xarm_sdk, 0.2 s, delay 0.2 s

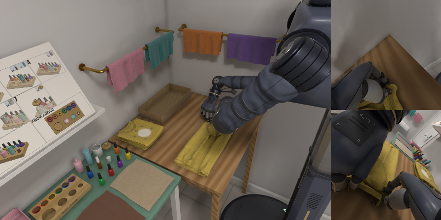R 426 -208 18, 1 5 -100, 13 99 5, 0, tips 17 39 125, 22 54 127, 8 52 125, -13 47 122, -28 49 109. L 290 -211 17, 0 4 -100, 10 99 4, 0, tips 15 -35 124, 22 -50 126, 3 -49 126, -13 -47 121, -28 -49 109. Base. Camera 95 819 858, 43 -70 -58, -88 -47 -8
right.set_servo_cartesian([425.8, -207.6, 18.4, 176.9, 0.2, 172.4])
right.set_gripper_position(0)
right.move_thumb(17.2, 39.1, 125.3)
right.move_index(21.9, 54.1, 126.7)
right.move_middle(8.4, 52.1, 125.4)
right.move_ring(-12.8, 46.9, 121.7)
right.move_little(-28.0, 48.5, 109.2)
left.set_servo_cartesian([290.2, -211.4, 16.9, 177.4, -0.1, 174.3])
left.set_gripper_position(0)
left.move_thumb(14.8, -35.4, 124.2)
left.move_index(21.7, -49.9, 125.5)
left.move_middle(3.4, -49.2, 125.6)
left.move_ring(-12.8, -46.9, 121.5)
left.move_little(-27.9, -48.7, 109.3)
base.move(0.0, 0.0, 0.0)

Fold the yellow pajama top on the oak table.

right.set_servo_cartesian([424.4, -205.3, 30.0, 177.1, 0.0, 172.4])
right.move_thumb(20.9, 84.3, 98.1)
right.move_index(18.8, 26.3, 112.6)
right.move_middle(5.4, 39.7, 118.9)
right.move_ring(-12.8, 46.8, 121.7)
right.move_little(-27.9, 48.5, 109.3)
left.set_servo_cartesian([291.4, -207.7, 30.3, 177.4, -0.1, 174.3])
left.move_thumb(20.7, -78.4, 100.1)
left.move_index(18.3, -26.0, 112.9)
left.move_middle(5.5, -35.2, 117.6)
left.move_ring(-12.7, -47.0, 121.1)
left.move_little(-27.8, -48.6, 109.3)
